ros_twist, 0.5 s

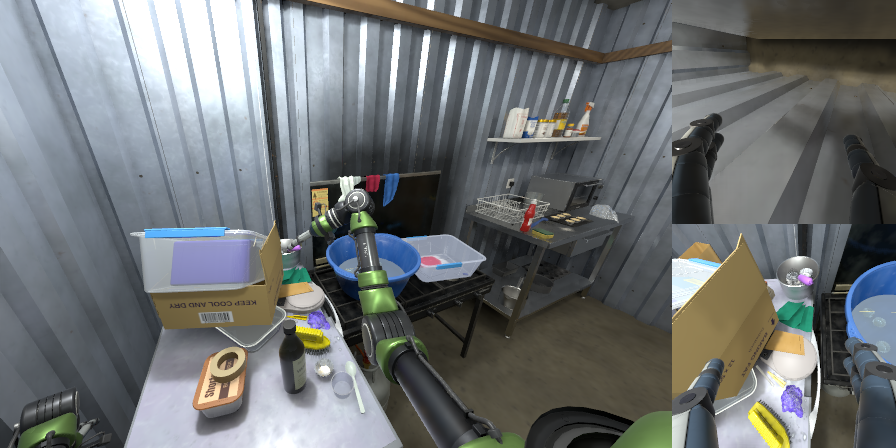R 805 -245 1155, 64 19 -75, 18 -98 -9, 126, tips 0 -76 145, 12 74 147, -12 74 147. L 688 442 718, 45 16 -88, -89 4 -45, 126, tips 0 75 145, 12 -74 147, -12 -74 147. Camera 121 -38 1518, 85 -37 -38, -40 -92 0

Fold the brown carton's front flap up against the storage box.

right_twist: {linear: {x: -0.042, y: -0.019, z: 0.003}, angular: {x: 0.00, y: 0.00, z: 0.00}}
right_gripper: {position: 0.126}
right_thumb: {thumb_x: 0.000, thumb_y: 0.000, thumb_z: 0.000}
right_index: {index_x: 0.000, index_y: 0.000, index_z: 0.000}
right_middle: {middle_x: 0.000, middle_y: 0.000, middle_z: 0.000}
left_twist: {linear: {x: 0.000, y: -0.001, z: 0.000}, angular: {x: 0.00, y: 0.00, z: 0.00}}
left_gripper: {position: 0.126}
left_thumb: {thumb_x: 0.000, thumb_y: 0.000, thumb_z: 0.000}
left_index: {index_x: 0.000, index_y: 0.000, index_z: 0.000}
left_middle: {middle_x: 0.000, middle_y: 0.000, middle_z: 0.000}
